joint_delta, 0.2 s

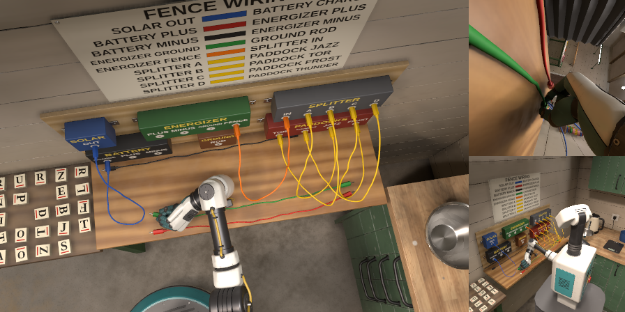R joints 26 22 77 88 -109 -152, 477 -178 11, 45 72 -53, -84 53 1, 0, tips 15 37 124, 15 62 127, 7 44 68, -9 40 59, -21 40 54. Torso joints 429. Base. Camera 244 -340 1293, 26 -8 -96, -29 -96 0

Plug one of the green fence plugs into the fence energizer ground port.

R500498498491502499499t502516494i505474490m500500498r500501498l500500498 B500500500
